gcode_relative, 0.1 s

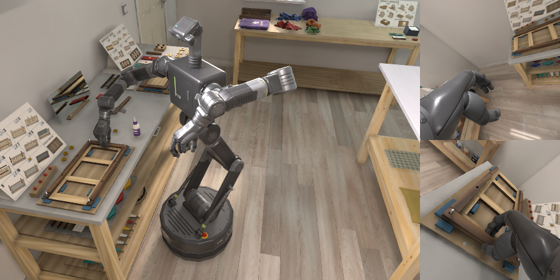R 424 -238 43, 1 -1 -100, 74 68 0, 22, tips 15 28 125, 23 65 125, 7 65 126, -10 37 60, -21 41 53. L 332 395 362, 0 0 -100, -95 30 0, 46, tips 15 -16 124, 24 -77 125, 6 -77 125, -10 -40 66, -22 -39 60. Base. Camera 822 1151 1119, -50 -61 -62, -78 62 1

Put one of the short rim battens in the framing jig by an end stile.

T1 G91 G1 X0.0 Y0.0 Z0.0 A0.0 B0.0 C0.0 S30.4
T1 M100 (thumb) 0.0 -1.3 0.0
T1 M100 (middle) 0.0 1.7 0.0
T1 M100 (ring) 0.1 1.6 2.0
T1 M100 (little) -0.2 -0.1 1.1
T2 G91 G1 X0.0 Y0.0 Z0.0 A0.0 B0.0 C0.0 S46.0
